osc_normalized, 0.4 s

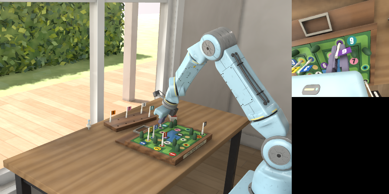R 607 -115 846, 38 -5 -93, 0 -100 6, 7. Base. Camera -131 1047 1407, 56 -77 -31, -80 -60 5

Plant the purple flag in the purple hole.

[0.008, 0.003, -0.017, -0.007, 0.027, 0.001, 0.87, 0.000, 0.000, 0.000]
